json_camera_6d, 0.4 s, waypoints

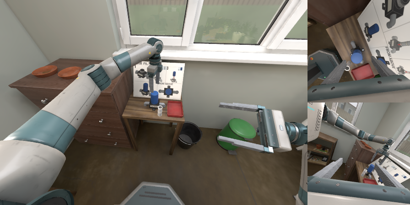R 266 70 397, -91 -14 38, 31 -85 43, 128. L 7 -115 726, 0 71 70, 38 -65 66, 99. Camera 620, 0 -71 -70
{"right": {"position": [0.266, 0.070, 0.397], "rotation": [-0.262, -0.513, -0.817, 0.308, -0.847, 0.433], "gripper": 0.128}, "left": {"position": [0.007, -0.115, 0.726], "rotation": [-0.926, -0.262, 0.270, 0.376, -0.653, 0.658], "gripper": 0.099}}

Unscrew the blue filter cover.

{"right": {"position": [0.266, 0.070, 0.398], "rotation": [-0.263, -0.513, -0.817, 0.308, -0.848, 0.433], "gripper": 0.128}, "left": {"position": [0.006, -0.096, 0.741], "rotation": [-0.830, -0.391, 0.399, 0.558, -0.584, 0.589], "gripper": 0.090}}
